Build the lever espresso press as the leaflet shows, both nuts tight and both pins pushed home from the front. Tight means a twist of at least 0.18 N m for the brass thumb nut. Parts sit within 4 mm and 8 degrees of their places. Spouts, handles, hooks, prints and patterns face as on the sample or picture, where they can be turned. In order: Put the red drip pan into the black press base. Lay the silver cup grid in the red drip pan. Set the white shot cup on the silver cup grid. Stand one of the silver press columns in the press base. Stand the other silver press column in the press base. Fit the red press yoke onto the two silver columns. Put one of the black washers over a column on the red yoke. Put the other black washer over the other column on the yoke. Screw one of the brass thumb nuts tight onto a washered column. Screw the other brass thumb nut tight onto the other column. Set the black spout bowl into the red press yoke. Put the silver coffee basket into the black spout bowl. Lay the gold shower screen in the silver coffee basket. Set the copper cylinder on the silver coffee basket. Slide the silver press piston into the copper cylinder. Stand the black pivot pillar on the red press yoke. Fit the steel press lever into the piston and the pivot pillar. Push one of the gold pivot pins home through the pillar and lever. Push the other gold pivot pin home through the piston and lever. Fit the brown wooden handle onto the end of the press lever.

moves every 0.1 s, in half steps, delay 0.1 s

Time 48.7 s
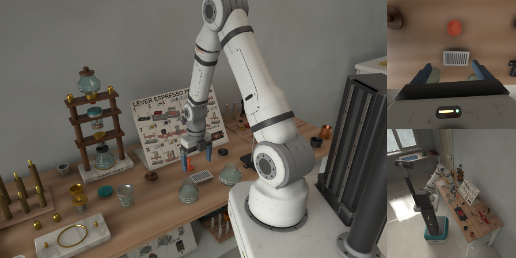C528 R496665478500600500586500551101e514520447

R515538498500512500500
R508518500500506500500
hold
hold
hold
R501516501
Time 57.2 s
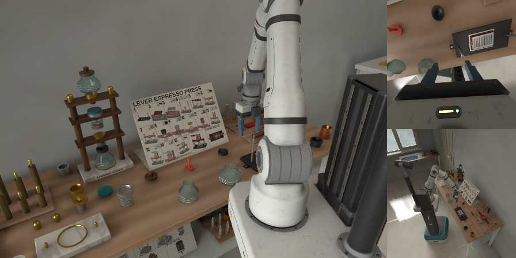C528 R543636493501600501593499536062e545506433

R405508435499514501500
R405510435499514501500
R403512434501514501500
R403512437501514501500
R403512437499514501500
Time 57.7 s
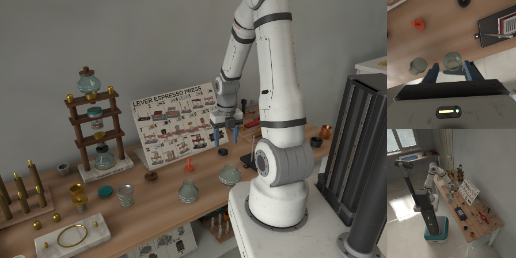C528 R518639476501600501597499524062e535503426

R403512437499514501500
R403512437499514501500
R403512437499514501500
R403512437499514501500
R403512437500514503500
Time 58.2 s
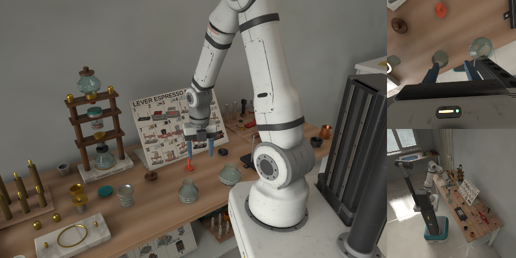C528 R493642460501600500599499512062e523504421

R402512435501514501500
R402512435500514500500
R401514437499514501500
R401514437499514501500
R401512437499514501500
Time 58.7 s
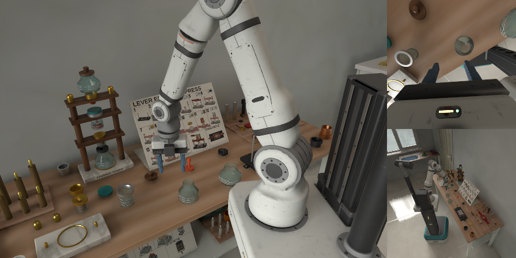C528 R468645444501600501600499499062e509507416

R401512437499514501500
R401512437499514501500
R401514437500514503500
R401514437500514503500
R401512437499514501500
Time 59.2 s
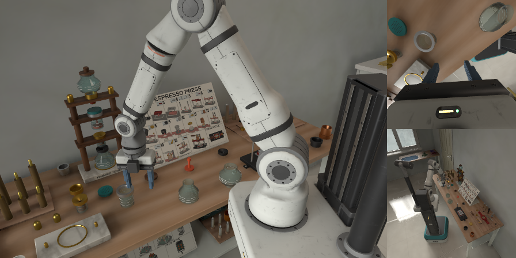C528 R443648427500600501599500487062e494513409

R401512437499514501500
R402512435500512500500
R402514435500512500500
R403512437499514501500
R403512437499514501500
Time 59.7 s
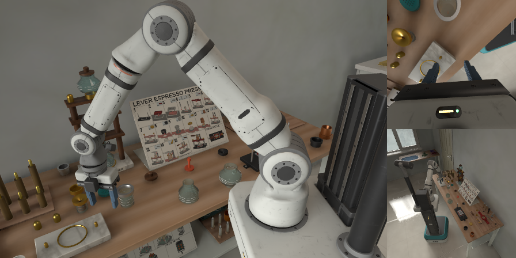C528 R420651412501600501597499476062e482521403

R403512437500514503500
R402512435501514501500
R402512435500514500500
R402512435499514501500
R403516437499514501500
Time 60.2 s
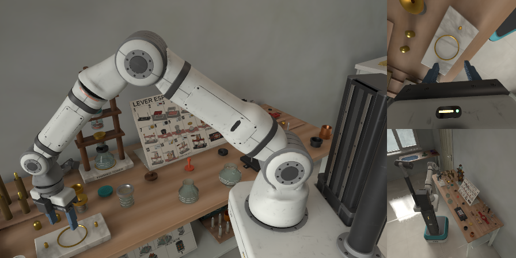C528 R392654395501600500593499463062e465538393

R406518437499514501500
R411528441500512503500
R420534449500510503500
R441532460500508500500
R461524475500506500500
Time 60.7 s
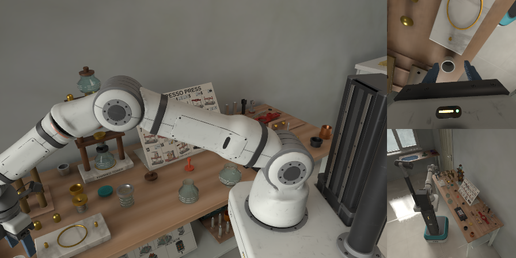C528 R371661381501600500589499454062e454560386

R480512487
R493504496
hold
hold
hold
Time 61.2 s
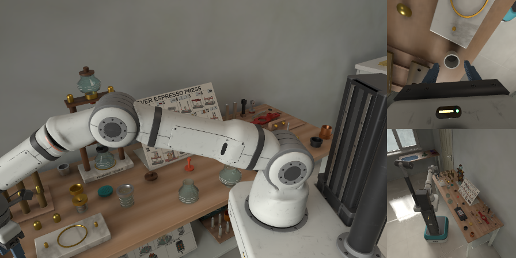C528 R368662379501600500588500453062e452564385

R500516500
R500532500499500501500
R501546499
R500544500
R501534501
R500524500
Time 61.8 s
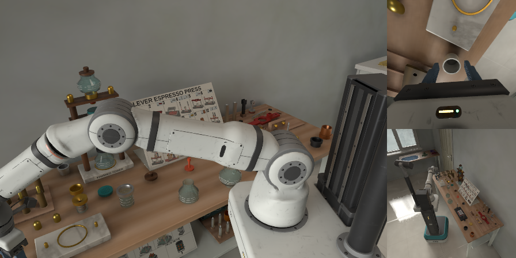C528 R368670379500600500588500453062e451568385

R500510500
hold
hold
R501500501500500500495
hold
R500500500500500500495
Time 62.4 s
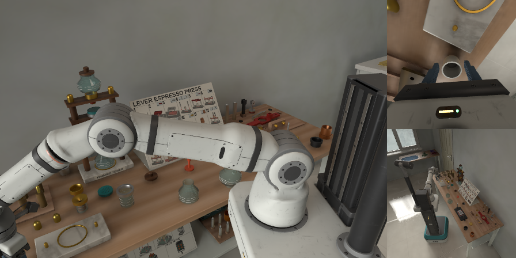C528 R368674379500600500588500453060e450570385

R500498500500500500495
R501498499500500500495
hold
R500500500500500500495
hold
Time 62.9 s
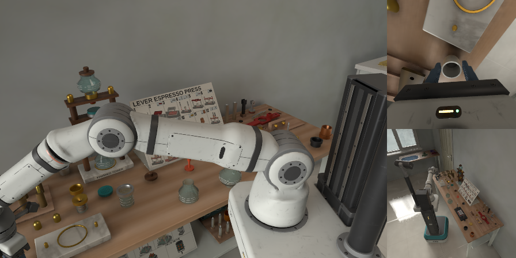C528 R368674379500600500588500453048e450570385

R500500500500500500495
hold
R500498500500500500495
hold
R501500501500500500495
R501500501500500500504
hold
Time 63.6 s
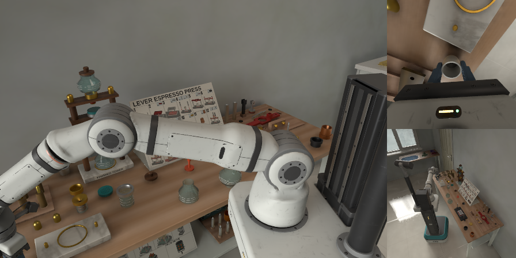C528 R368674379500600500588500453044e450570385

hold
R501478499
R503454500
R512424511
R525408526
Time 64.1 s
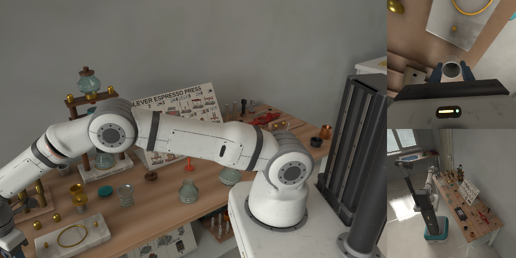C528 R369666380500600500588500453044e452564385

R542408546
R558424561
R572452573
R579474580
R583488584
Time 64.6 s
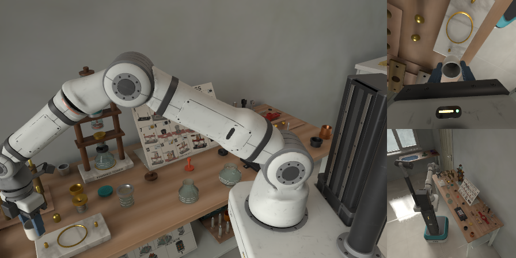C528 R382650393500600500588500453044e461545391

R584490587
R585492585
R583492584
R583492584
R583492584
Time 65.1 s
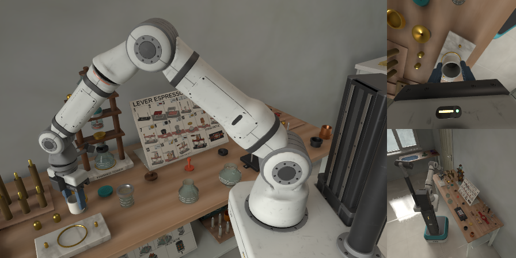C528 R406648417499600500588500453044e475527404

R585492582501502499500
R585492582
R585496582
R585498582
R586498581
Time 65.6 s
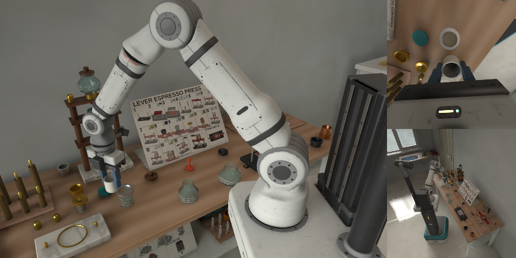C528 R426646436500600500588500452044e485521413

R586498581
R586500581
R586502581
R587504579
R589506578
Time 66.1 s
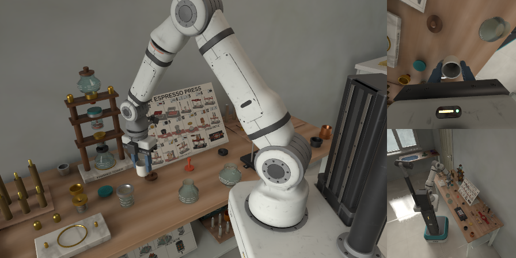C528 R451647459500600500588500452044e499515425

R587508576
R587508576
R589508575
R591508575
R591508575
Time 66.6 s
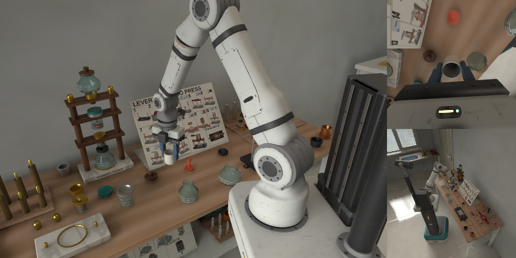C528 R472649476500600500588500452044e507515434

R591508575
R590508573
R591508572
R593508571
R594508572499502499500
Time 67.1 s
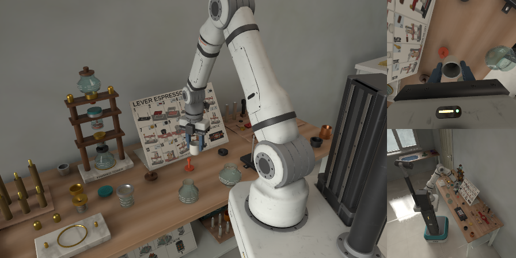C528 R498651497500600501588500452044e521517447

R595508570
R595508570
R597508563
R601508559
R604508549
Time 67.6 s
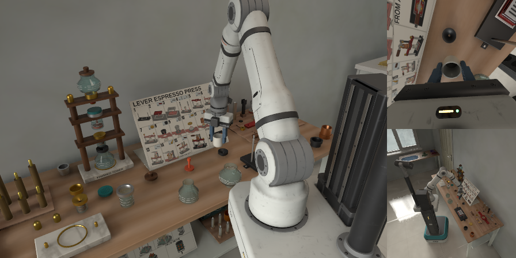C528 R524653513500600500587500451044e534521457

R611508538
R613508524
R615508513
R615512504
R615516499
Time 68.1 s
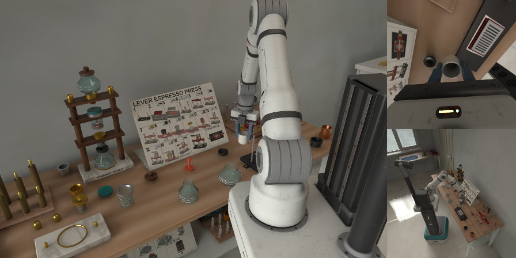C528 R550656519500600500587500451044e547524460

R610520495
R603518491
R579514490
R554508495
R525504499
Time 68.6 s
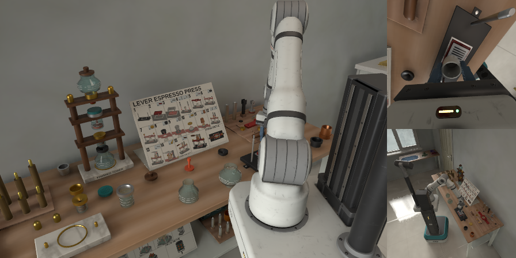C528 R577660517500600500587500451044e563527462

hold
hold
R499500499
R499502499
R495510493501500501500
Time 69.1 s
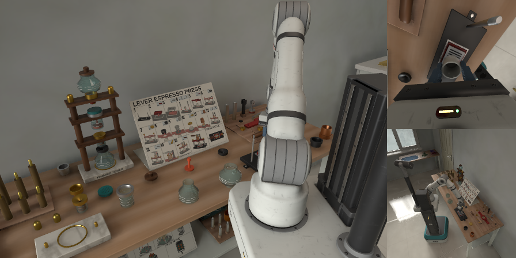C528 R578660516501600500587499451044e564527462

R494518489
R495520490
R497516497
hold
R500502500
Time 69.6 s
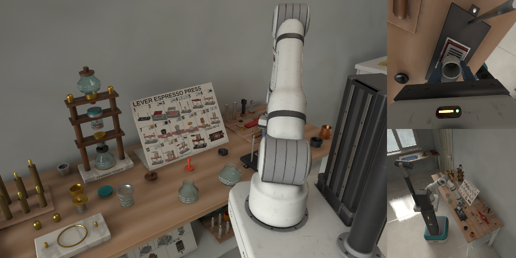C528 R577664515500600501587500451044e564529463

hold
hold
R500502500500500500513
hold
hold
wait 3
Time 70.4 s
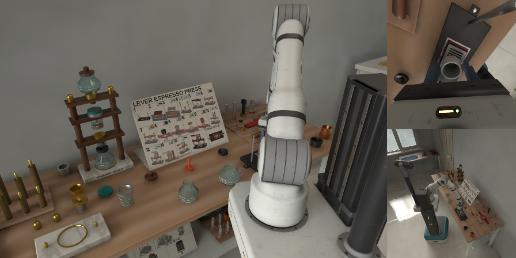C528 R577665515500600500587500451057e564529464

hold
hold
R499476499
R494452500
R476434500500496500500
R450434498500490500500
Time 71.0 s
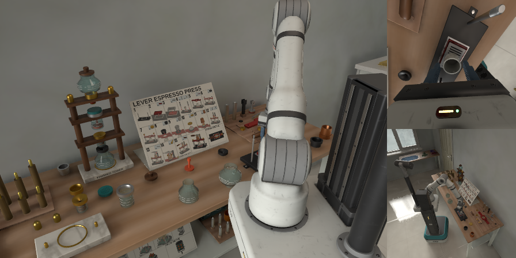C528 R576658515500600501587500451057e563526461

R423442498500484500500
R405452498499480501500
R397460498499480501500
R394466498500480500500
R392480497500478500500
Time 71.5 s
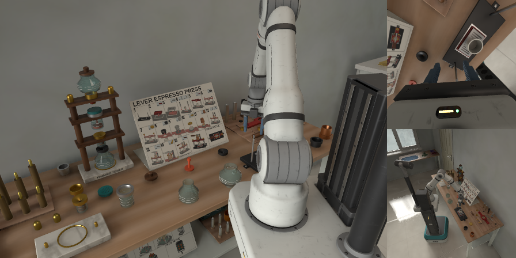C528 R554645515500600500594500465057e552518453

R389496497499478501500
R388510498499478501500
R389518497500478500500
R395520497500478500500
R405518498501480501500
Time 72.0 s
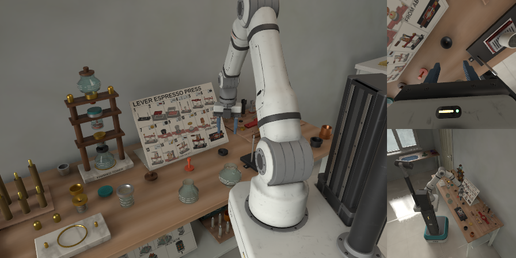C528 R523646514500600500599500486057e534518453

R429514498500486503500
R453510498499490501500
R476504500
hold
hold
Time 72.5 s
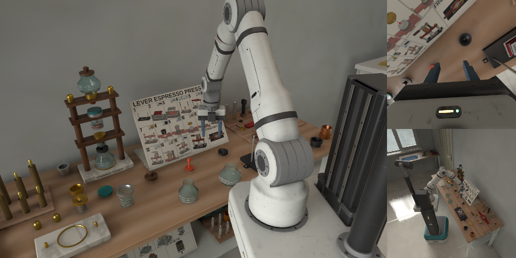C528 R512649514500600500600500494057e529521454

hold
B499500502
B495500507
B488500516
B482499529
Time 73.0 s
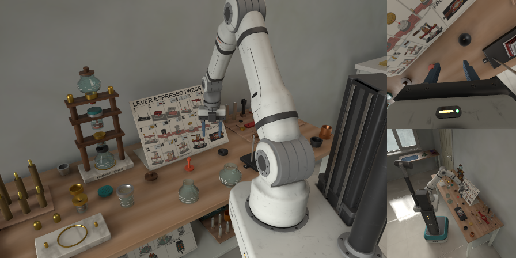C528 R513649514500600500600500494057e530521454

R500500500 B476499541
B470499553
R499500499 B463498562
B458497572
B454497581
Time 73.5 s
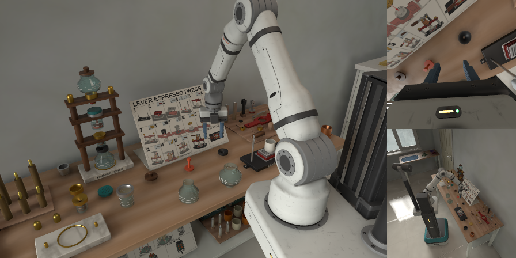C528 R514649510500600500600500507057e538521453

R499500499 B451495591
B448494597
B445493602
R499500499 B443491605
B441490606
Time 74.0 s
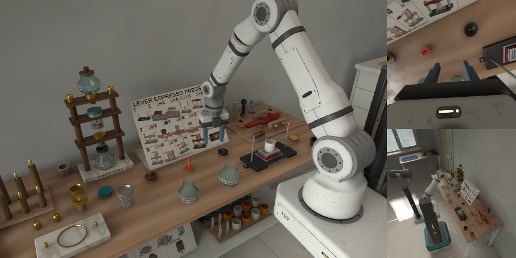C528 R512649499500600500595500532057e551521450

B442490604
B443488598
B442485592
B446487585
B451488577
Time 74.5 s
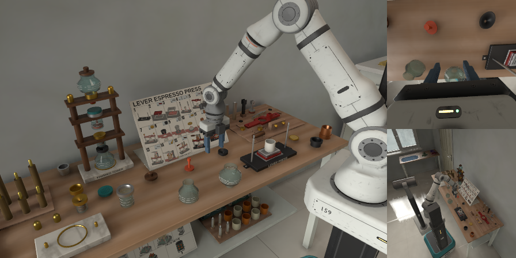C528 R512649485500600499582501557057e562521449

B452484563
R499504513 B456484556
B461486550
B464483541
B468482535
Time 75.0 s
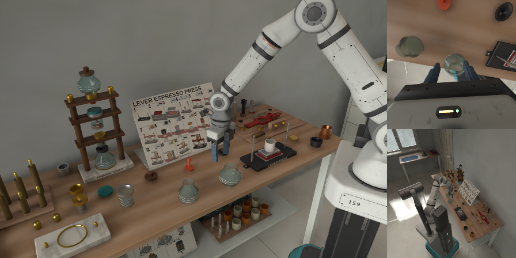C528 R517648472500600500565500576057e575521451

R497502506 B474484530
B479483519
R499500504 B484482508
hold
B496482492
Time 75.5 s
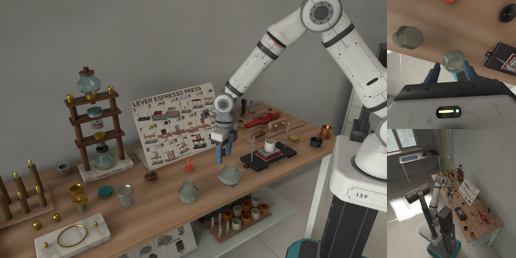C528 R520649471500600499559500581057e579521452

B497482486
B497482479
B498482468
R501500501 B499482458
R499502501 B499482451
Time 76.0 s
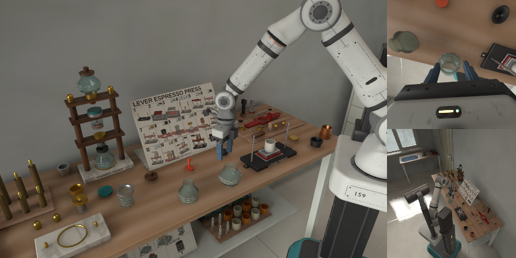C528 R521649478500600500564500577057e580521457

B499482443
B499482435
B499482427
R501500501 B499483419
B500482413
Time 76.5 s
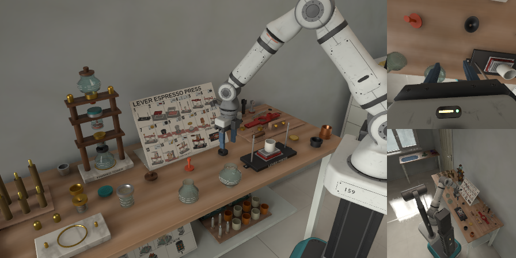C528 R527649498500600500575500566057e581521466

B499483408
B499483402
R501498501 B500482397
R500500503500502500500 B500482395
B499484397
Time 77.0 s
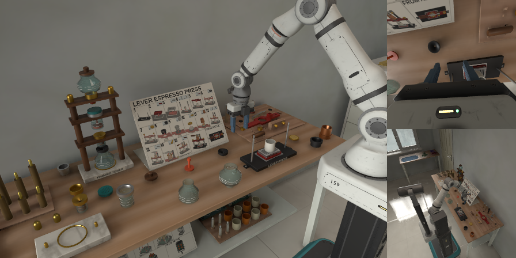C528 R545649529500600500590500543057e587521482

B497485393
B499483387
B498485387
B497487386
R508494497501500501500 B500483386
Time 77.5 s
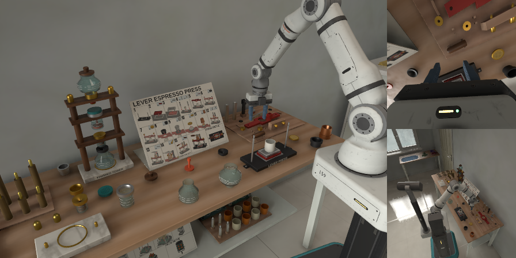C528 R573649554500600499599500513057e600521498

B503482393
B501489410
B501489408
R503498500 B505485411
B503490425
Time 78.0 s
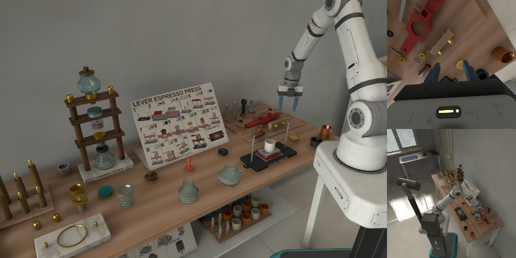C528 R614649576500600500598500478057e622521513

B501493427
B505490429
B503492437
R496502499 B501495446
B502493449
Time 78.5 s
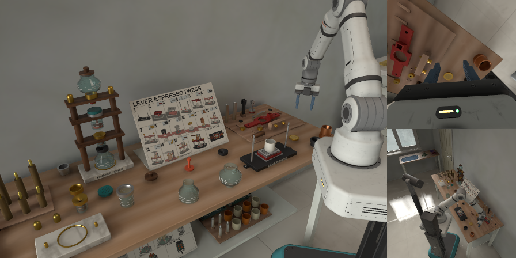C528 R639648578500600500592500460057e635521516

B503493456
B501495466
B501494474
B501494482
R496502504500498500500
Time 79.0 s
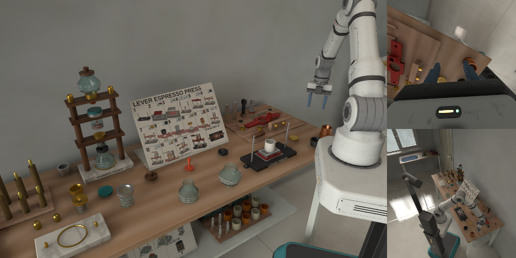C528 R650648579500600500588501452057e640521517

hold
R500498497
hold
hold
hold
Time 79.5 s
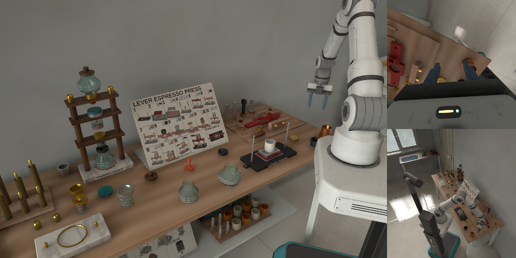C528 R650649579500600500588501452057e640521518

hold
R478498504500500500495 B500500500
R451498509
R420496517500500500495
R402496519500500500495
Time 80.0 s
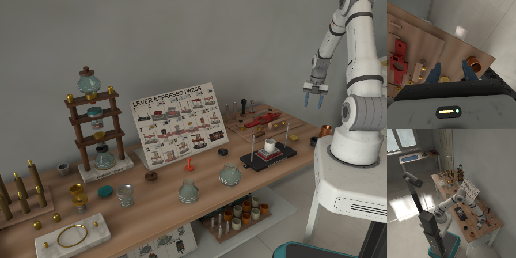C528 R643648581500600500588500452052e637520518

R392494521
R389494521500500500495
R391494522500500500495
R389494521500500500495
R389494521500500500495
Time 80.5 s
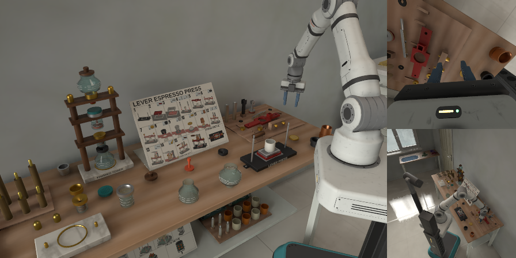C528 R613647587500600500588500452042e621523521

R389496521
R389496524
R391494522
R391494522
R389494521
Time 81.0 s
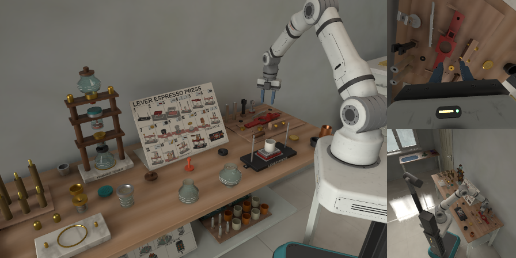C528 R584645593501600500588499452040e607529523

R388496522
R388496522
R391498522
R391500522
R395504521
